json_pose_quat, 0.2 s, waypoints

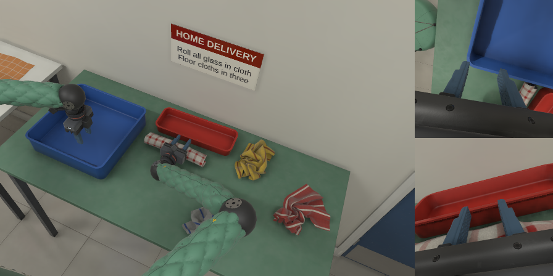R 968 -6 911, 99 5 -11, 5 -100 0, 44. L 659 261 1094, 0 0 -100, 99 14 0, 46. Camera 115 -472 2140, 58 24 -78, 47 -88 8
{"right": {"position": [0.968, -0.006, 0.911], "rotation": [0.016, -0.744, -0.019, -0.667], "gripper": 0.044}, "left": {"position": [0.659, 0.261, 1.094], "rotation": [0.001, -0.655, -0.756, -0.001], "gripper": 0.046}}

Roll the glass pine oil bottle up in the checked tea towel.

{"right": {"position": [0.967, -0.006, 0.912], "rotation": [0.016, -0.744, -0.016, -0.667]}}
